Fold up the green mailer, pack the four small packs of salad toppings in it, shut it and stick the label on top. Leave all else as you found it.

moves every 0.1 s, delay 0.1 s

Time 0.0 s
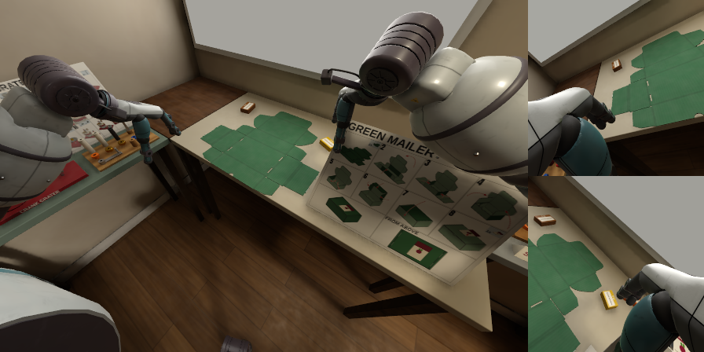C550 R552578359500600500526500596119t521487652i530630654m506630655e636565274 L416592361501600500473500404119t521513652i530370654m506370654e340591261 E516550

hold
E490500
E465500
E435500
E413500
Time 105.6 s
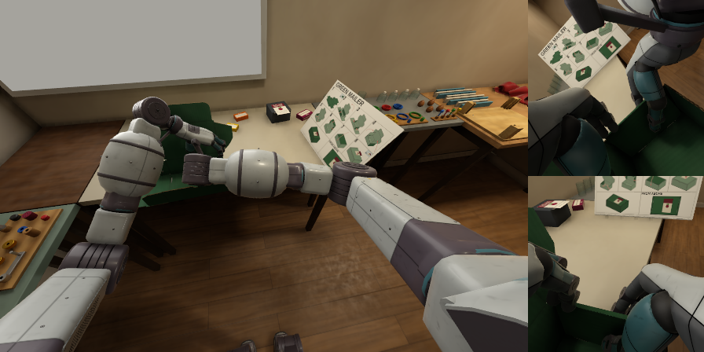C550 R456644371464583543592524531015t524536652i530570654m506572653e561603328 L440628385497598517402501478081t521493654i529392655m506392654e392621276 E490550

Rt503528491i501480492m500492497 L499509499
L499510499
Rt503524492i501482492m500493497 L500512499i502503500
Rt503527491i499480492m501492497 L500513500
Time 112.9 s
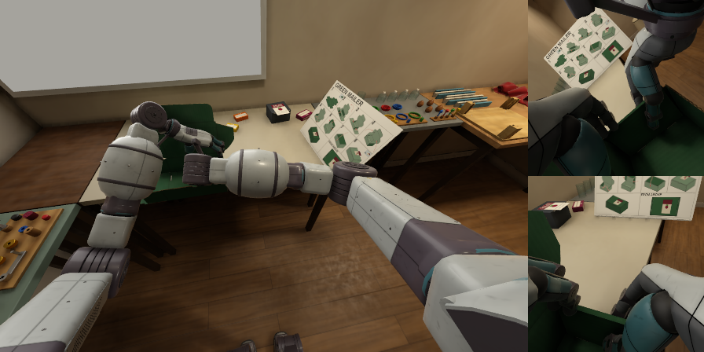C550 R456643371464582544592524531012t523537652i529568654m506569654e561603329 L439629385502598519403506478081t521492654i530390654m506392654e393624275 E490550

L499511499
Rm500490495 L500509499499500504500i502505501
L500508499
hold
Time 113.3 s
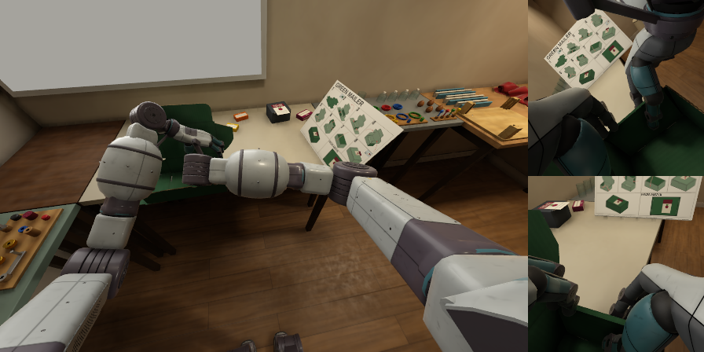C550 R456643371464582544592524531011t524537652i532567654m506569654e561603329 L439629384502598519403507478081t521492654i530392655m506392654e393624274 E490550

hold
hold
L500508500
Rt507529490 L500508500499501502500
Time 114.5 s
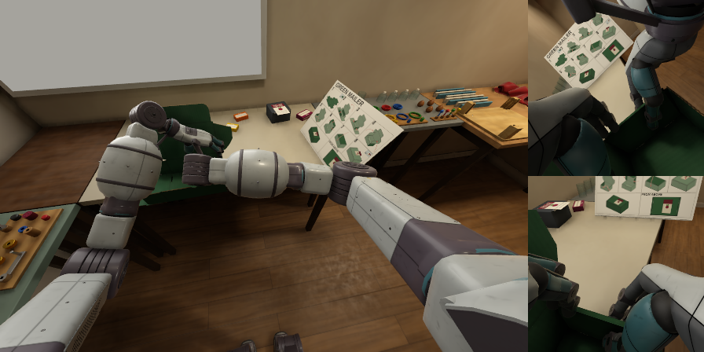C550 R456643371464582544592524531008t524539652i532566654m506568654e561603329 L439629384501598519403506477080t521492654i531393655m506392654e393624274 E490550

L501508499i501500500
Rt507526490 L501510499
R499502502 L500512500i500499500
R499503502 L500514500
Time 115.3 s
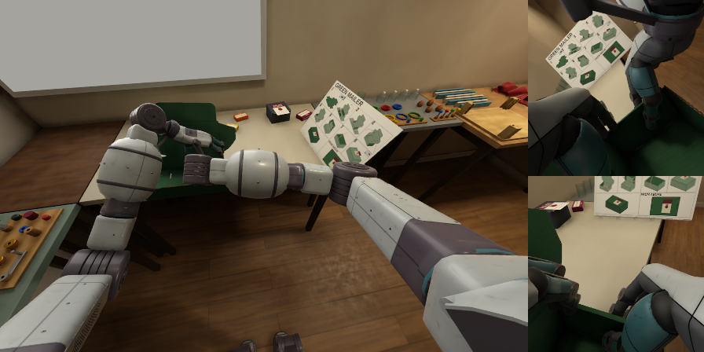C550 R456644371464582544592524531007t526541652i532568654m506568654e561603329 L439630385504598520403508478083t521492654i529388654m506392654e393625274 E490550

L499518501i503509501
Rt505522492i497478491 Li503512502
Li503515502
L498516501i503517502
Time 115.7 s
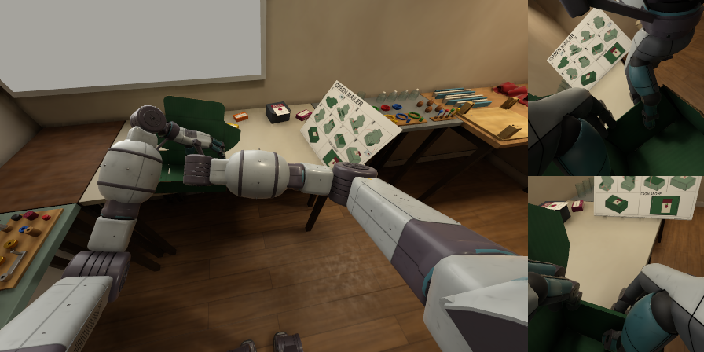C550 R456644371463582544592524531006t527542651i529569654m506568654e561603329 L439631385505598520403510477085t521493654i529382654m506392654e393625273 E490550

Ri504480491 Li503521502
L495514500i503523501
R498503502 L493514500i503525501
Rt501523491i498479490m501495497 L492515500i503526501
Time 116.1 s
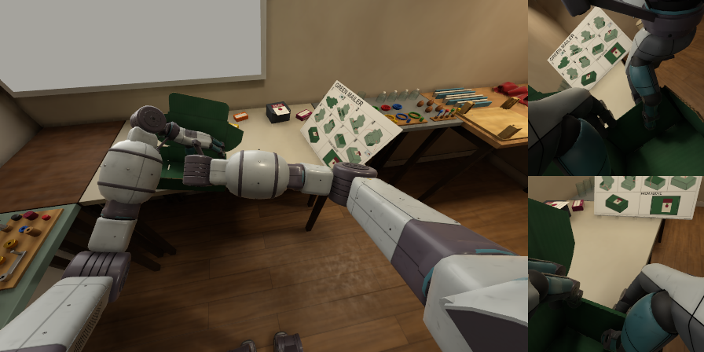C550 R456644371463582544592524531005t529541651i531568655m506566653e561603329 L439631385506598520403510477086t521493654i529382654m506392654e393625273 E490550

L492516499i503526500
Ri499482492 L493517499i502526500
L494519500i502525500
Rt502528490i500482493m500494499 L498511501i500500501
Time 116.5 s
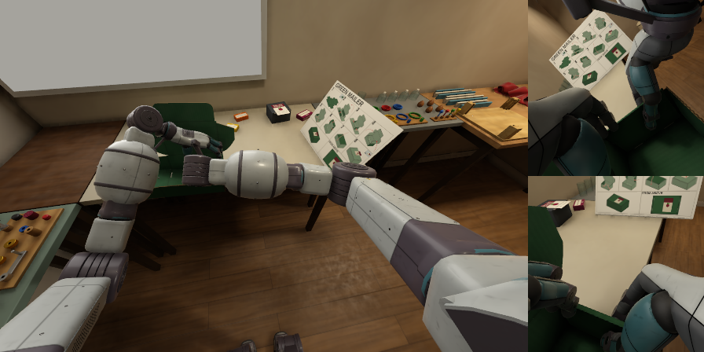C550 R456644371463582544592524531004t528540652i528564653m507565652e561603329 L437632384505598519403509477076t521493654i531402654m506392654e392625272 E490550

L499503500i499485501
Rt501524492i499483493m500495499 L499504499i498484500
Rt502526490i503481492m500494498 L498503500
L498502500i499496499
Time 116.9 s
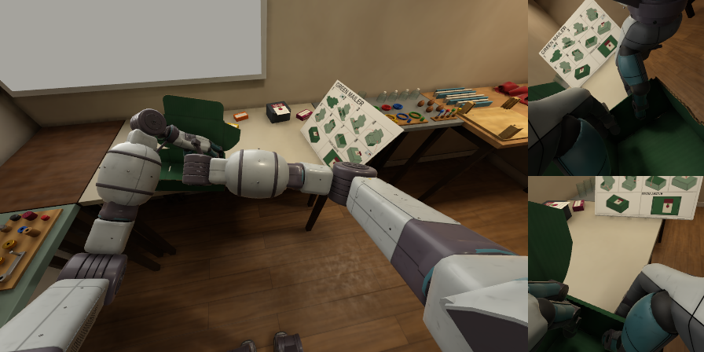C550 R456644371464582544592524531002t527542652i525565654m506564653e561603329 L436635383500598518403505478078t522492654i531396655m506392654e392625271 E490550

Ri503480491 L499502500
Li500499500
hold
Rt497520493i496485493m500497498 L500499500
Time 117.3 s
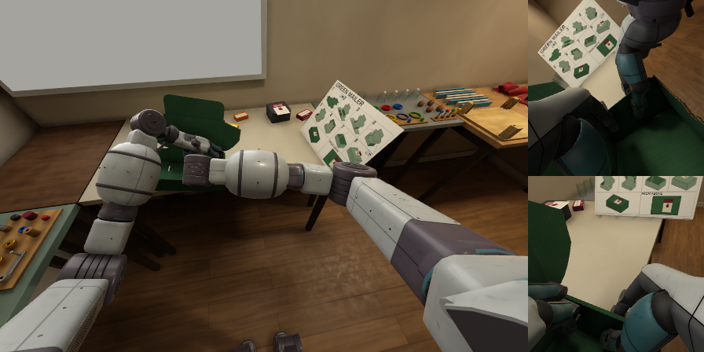C550 R456644371464582544592524531003t530541652i533565654m506564653e561603328 L435636383500598518403504478081t522492654i530392654m506392654e392625271 E490550

R500501500500499499500t496514496i495490495m500499499 L499494500
R500501500501499498500t496510498i497491497m500499500 L498487500
R499501499501499497500t497510497i500491497 L498484500
R499501499500498496500m500499500 L499484499
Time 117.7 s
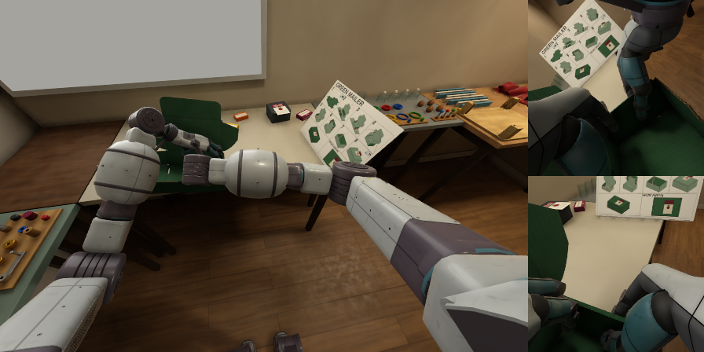C550 R456644371464582544592523532004t528540652i529565654m506565654e561602329 L435633383500598518403504478081t522493654i530392654m506392654e391624271 E490550

R499501499500498496500 L502486499497501500500
R500501500501499497500t497511497i500493497m500500499 L505489499493502500500
R500501500501499497500t498511497i500494497 L507490499491503500500
R499501500501498497500t498510497i500495498m500499500 L507491498491503500500
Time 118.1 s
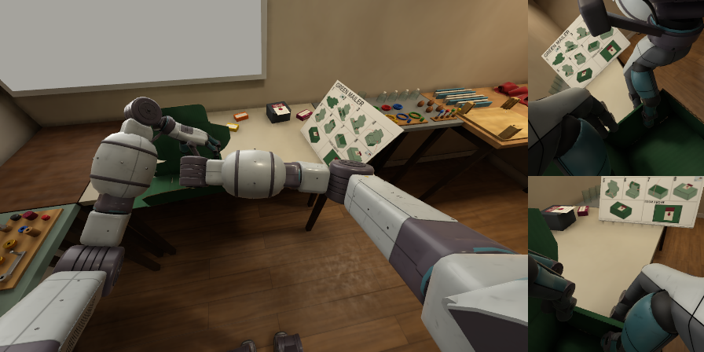C550 R456643371468584544592517534006t527539653i530564654m505565654e559601330 L436626383500599514402503479081t522493654i530392654m506392654e391621276 E490550

R499501500501498497500m500499500 L507490498491503500500
R499500500500499497500t497508498i500495498 L506491498492502500500e499487514
R499500500500499498500t497509498 L503494499495501500500
Rt497507498i499495498
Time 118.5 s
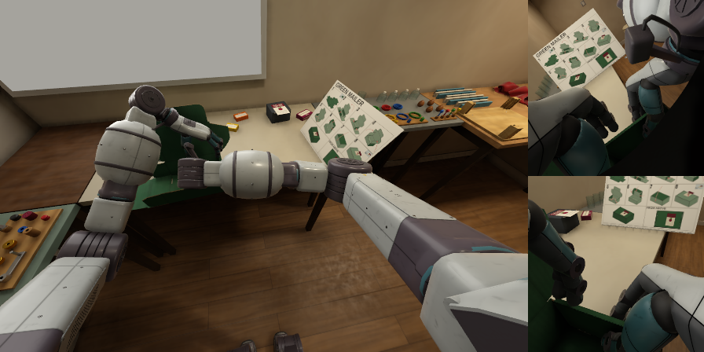C550 R456643371471585544592513536006t527539652i530565654m505566654e557600330 L438622381500600502402501483081t522493654i530392654m506392654e392615282 E490550

Rt497505499i499496499m501500500
L500500500
L500501500
Rm500499500 L498506498500496500500
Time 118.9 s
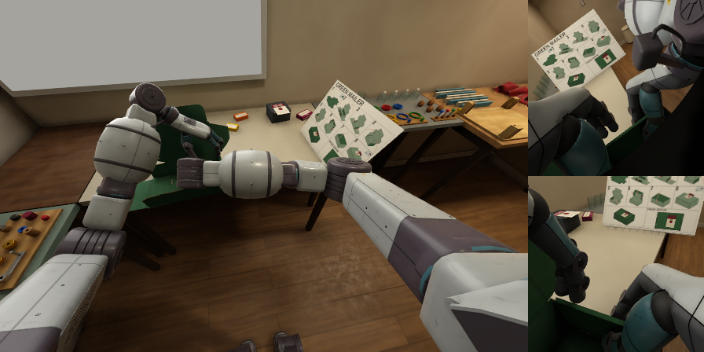C550 R456643371471585544592512537006t525539653i529566655m506566654e557600330 L439622381500600500401500483081t522493654i530392654m506392654e391615283 E490550

L496512496500492500500
L497514496500492500500
Rt498506498 L498512497500495500500
R500501500 L500511499
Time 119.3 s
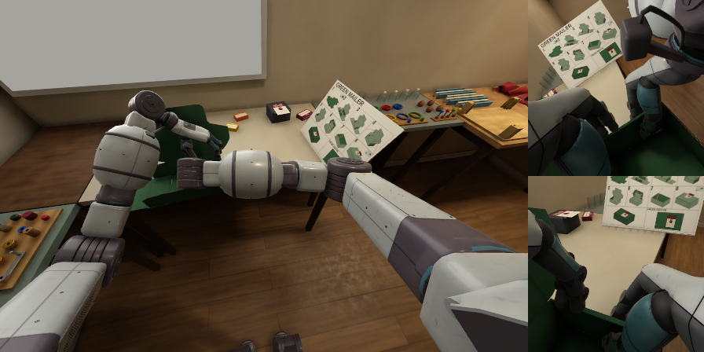C550 R456643371471585544592512537006t525539653i529565654m506566655e557600331 L438626380500600500403500474081t522493654i530392654m506392654e391618279 E490550

Rt498505499 L500510500
L501507500
Rt499506498
Rt499507498
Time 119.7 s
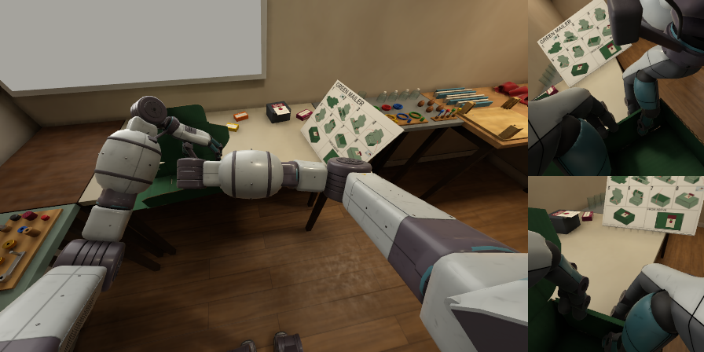C550 R456643371471585544592512537006t525539653i529565654m506566655e557600330 L437629379500600500404500473080t522493654i530392655m506392654e391619277 E490550

Rt499505499i500497499
hold
Rt499506498 L500502500
Rt499507498i500496498 L499504500
Rt499506498 L499506500
Rt499505499i500497499 L499506500
L499507500500500501500
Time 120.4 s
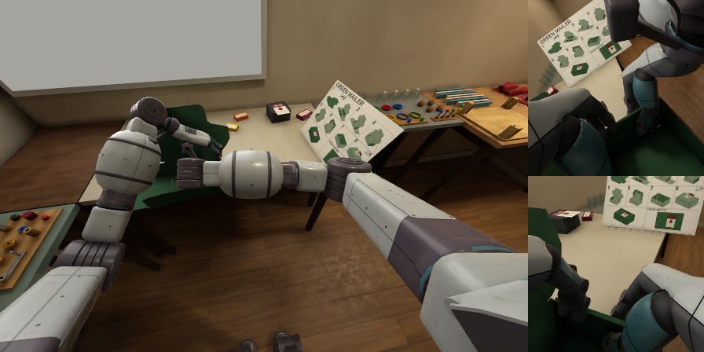C550 R456643371471585544592512537006t525539653i529566654m506566655e557600331 L437630379501600500404501473080t522493654i530393655m506392654e391620277 E490550

Rt499506498i500495498 L500507500
Rt499507498i500494498m500498499 Lm500498501
Rt499507498 Lm500497501
hold
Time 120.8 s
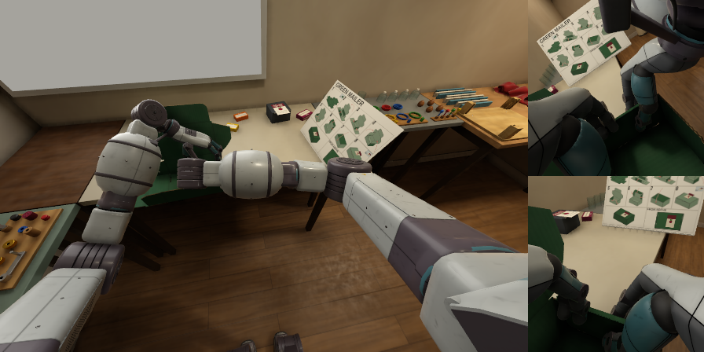C550 R456643371471585544592512537006t525540652i530566654m506566655e557600331 L437631379501600501404501473080t522493654i530392655m506394654e390620276 E490550

Lm500496501
L500502500
L500496500m500496501
L501489501
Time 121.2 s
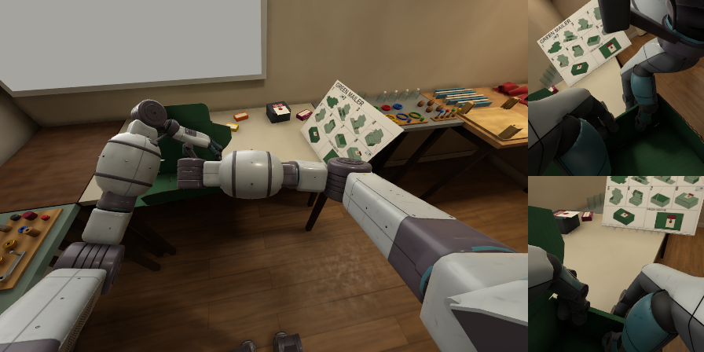C550 R456643371471585544592512537006t525540652i530566655m506566655e557600331 L437631379501600501404501473080t522493654i530392655m506393655e390620276 E490550

L503485501m500497500
L505488501m500500499
Rt499505499i500496499m500499500 L505497501m500502499
L504503501
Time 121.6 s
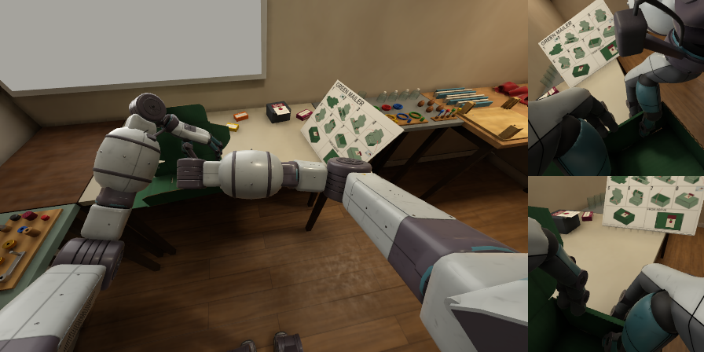C550 R456643371471585544592512537006t525539653i530565654m506566654e557600330 L438626379500600500404500473082t522493654i530392655m506389655e390618278 E490550

R500501500 L502507500
L500508500
Rt499507498i500496498m500499499 L499506500
Rt499508498i500495498
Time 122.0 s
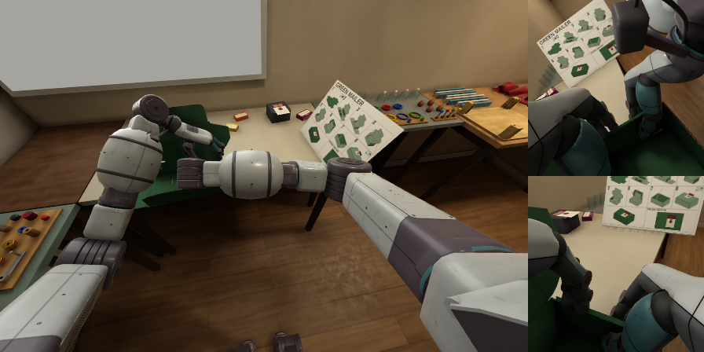C550 R456643371471585544592512537006t525539653i530565655m506566655e557600330 L439628380500600500404500473081t521493654i530392654m506392654e391619278 E490550

Rt499505498i500497498
Rt499506499
Rt499507498i500496498
Ri500496499 L500504500m500500501
Ri499495499 L500505500
Rt499506499i499496499 L499507500
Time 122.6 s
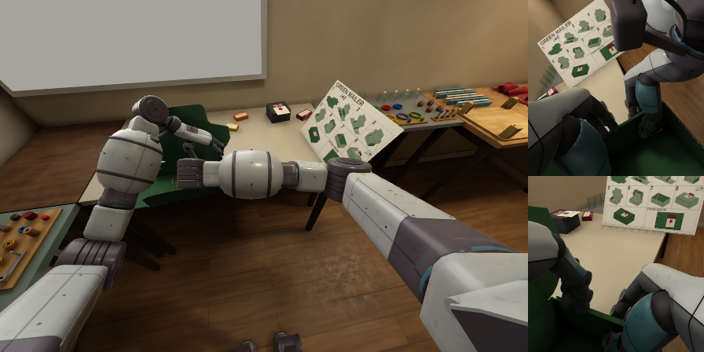C550 R456643371471585544592512537006t525539653i530566654m506566654e557600331 L439629380501600500404501473081t521493654i530392654m506392654e391619278 E490550

Rt499505499 L499508500
Rt499506498i500495498 L499510500
Rt499508498 L499511500m500499500
Ri500494498 Li500501500
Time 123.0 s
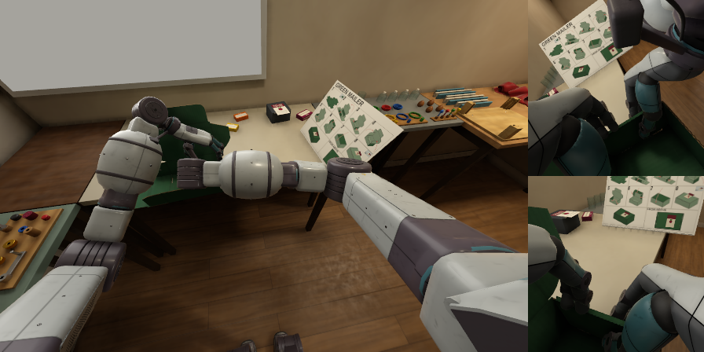C550 R456643371471585545592512537006t525539653i530566654m506566654e557600331 L439629380502600501404502473081t521493654i530391654m506393655e391620277 E490550

Rt499510497i500493498m500497499 Li500502501
Lm500498500
hold
hold
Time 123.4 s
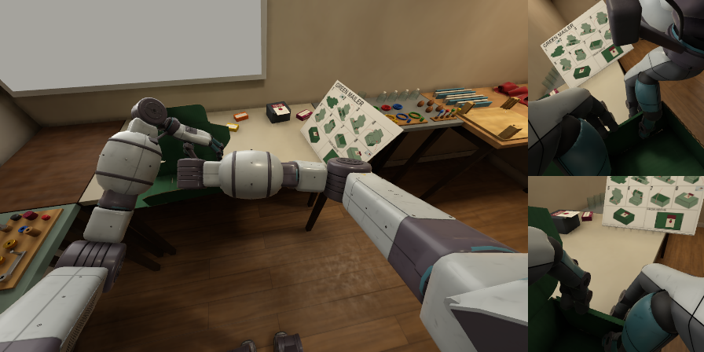C550 R456643371471585545592512537005t525540653i530565655m506565654e557600331 L439629380503600501404503473081t521493654i530391655m506392654e391620277 E490550

L499512500
L499514500
L498516500i500503501
L498518500i501504501m500500501
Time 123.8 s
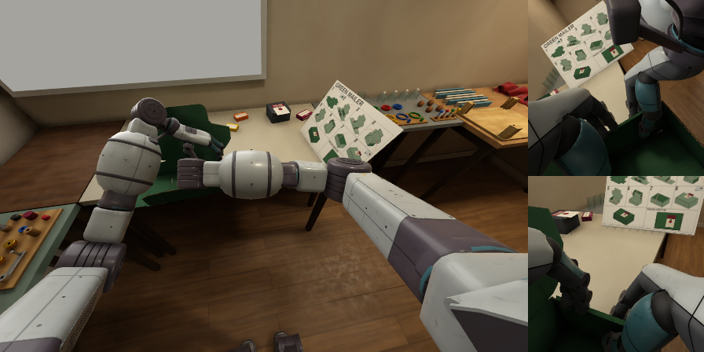C550 R456643371471585545592512536005t525540653i530566655m506565654e557600331 L439629380504600501404504473082t521493654i530390655m506391654e391620277 E490550

L498519500
L499520500i501506501m500501500
L499520500i500507500
L499520500i500509500
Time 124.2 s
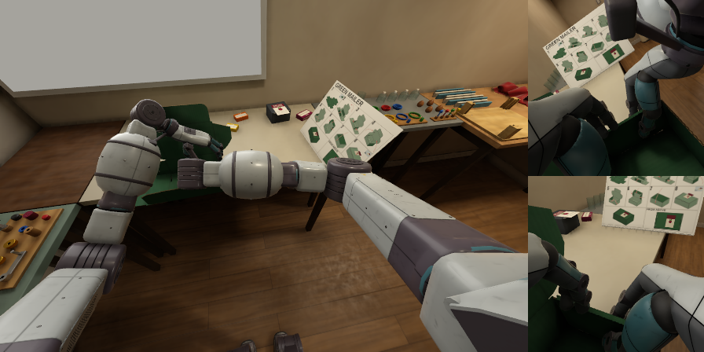C550 R456643371471585545592512536005t525540652i530566655m506565654e557600331 L438630380506600502404506473083t521493654i530388655m506391655e391621277 E490550

Li500510501
Li500511501
Li500512502
L498521500i500513502
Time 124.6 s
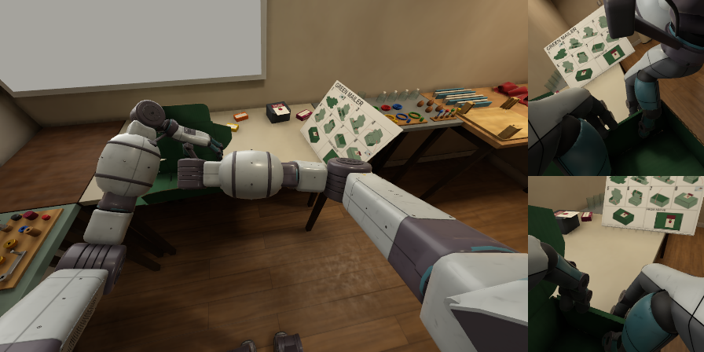C550 R456643371471585545592512536005t525540652i530566655m506565654e557600331 L438630380507600502404507473083t521493654i530388654m506392655e391621276 E490550

L498523500
L497525500i500513501
L497527500i500514501
L497528500i500515501
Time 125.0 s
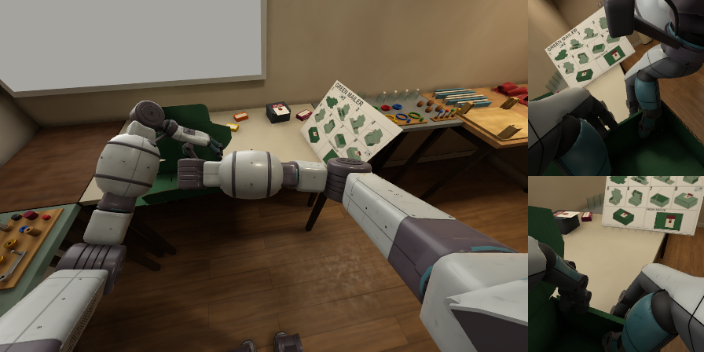C550 R456643371471585545592512536005t525540652i530566655m506565654e557600331 L438630381508600502404508473083t521493654i530388655m506392655e391621276 E490550

L497529500
L497529500i500516500
Li500517500
Li500519500
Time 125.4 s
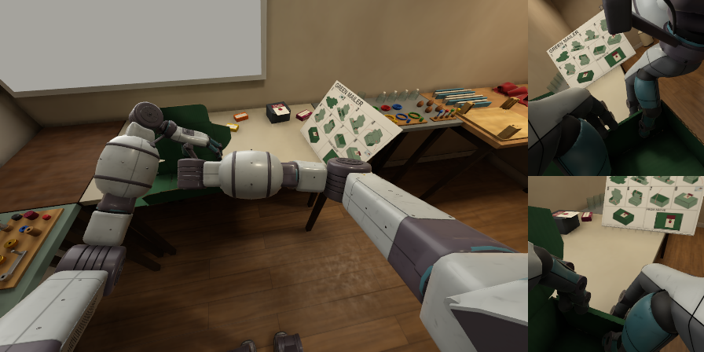C550 R456643371471585545592512536005t525540652i530566655m506565654e557600332 L438630381510599502404510473083t521493654i530388654m506392655e391622276 E490550

hold
Li500519501
hold
Rt501519494i499487495m500495498 Li499519501
Rt502529489i498480491m501491496 Li499520501
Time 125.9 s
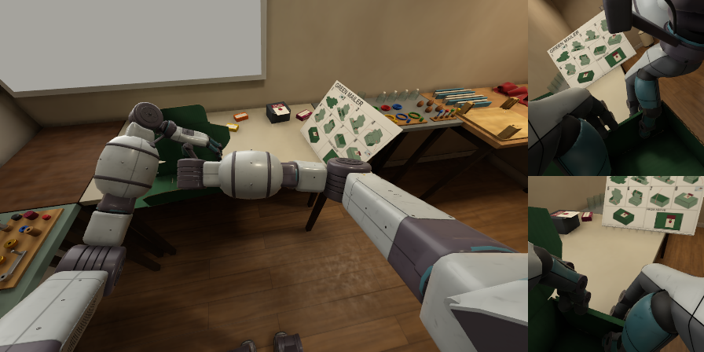C550 R455643371471585545592512537005t525540653i530566655m506565654e557600332 L438630381510599502404510473082t521493654i530389654m506392655e391622276 E490550

Rt502530489i498479491
Rt502531488i500478490m501491496 Li499521501
Rm500491496 L498529500
Ri499479491 Li500521501
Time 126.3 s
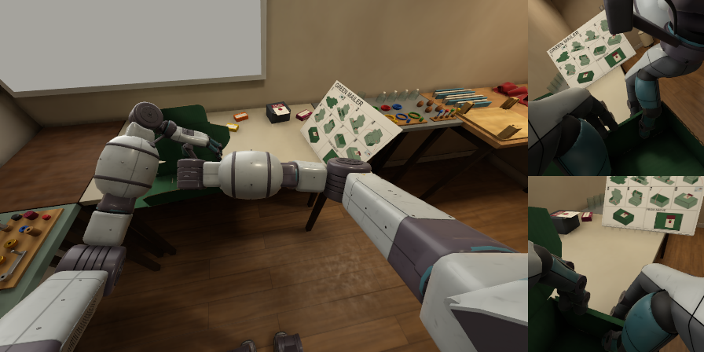C550 R455643371471585545592512537004t526540653i530564655m506564654e557600332 L438630381510599502404510473081t521493654i530390654m506392655e391622276 E490550

Li500521500
Li500521500
Ri502478490
Li499521500
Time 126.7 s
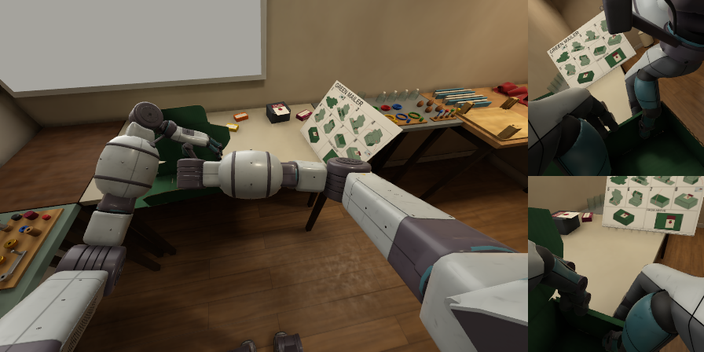C550 R455643371471585545592512537004t525540653i526564655m505564655e557600332 L438630381510599502404510473081t521493654i530391655m506392655e391622276 E490550

Rt502530489i501479490m501492496
Rt499515496i498489496m500497499 L498525500497500510500i500522500
R499500503t498500500i496500500m500501500 L498519500498500508500
R499499502500500500500i497501500 L499512500499500506500
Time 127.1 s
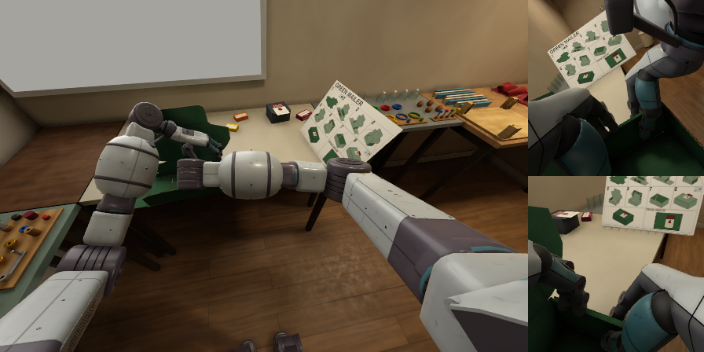C550 R456643371472585545592512536005t526539653i530564655m505564655e557600331 L438630380511599502404511473080t521493654i529392655m506393654e391622276 E490550

Rt499500500i498501500m500501500 L499505499499500505500i500520499
R499500500t500501499i499501500m500501500e501495502 L498497498500500504500m500498500
Rt500500499i499502499m500502500 L496489498500501503500i500515499m500497500
R500500499t500496499i499510501m500506500 L492479497501501502500i500489500m500499500
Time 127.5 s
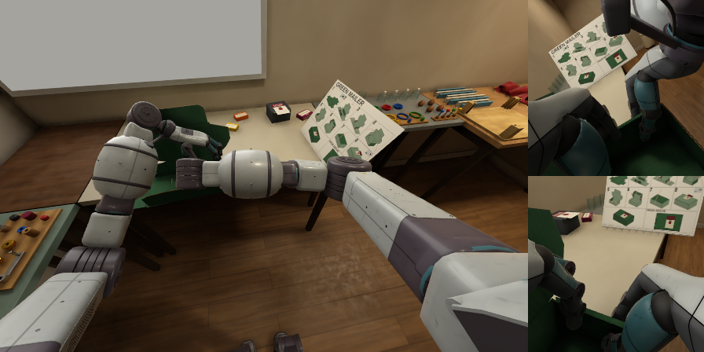C550 R456642370472585545592512536009t525537653i527566655m505566655e557599331 L438629379511599502404511473071t521493654i529411654m506392654e391622274 E490550

R501501498t498493500i501514499m500513500 L483477496503500504500i500482500
R501493498500500501500t497492500i502514499m500514500e503493503 L469480493505500506500i500484500m500501500
R501481499499500504500t498497500i502507499e507485507 L455482490507500508500
R500470500498500506500t498501500i502502500e509481509 L449486487506494505500i500497500
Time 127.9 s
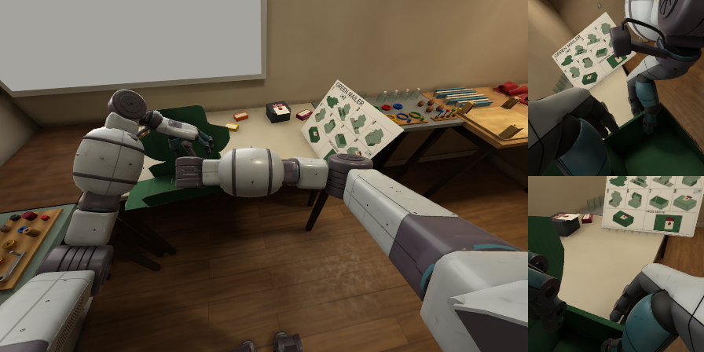C550 R456639370470584545592513537030t523530653i528581654m505579655e557598332 L428619377505600508404507474080t522492654i530394655m506391654e385618274 E490550

R501466499497500506500e510482509 L450491483503485498500e478506467
R499467500498493503500t499503500e511480509 L459497480500477491500e487517461
R495472502499483499500t500503500e514476510 L469501481497472485500
R492481502500475494500t500503500e515473510 L477506481496469481500
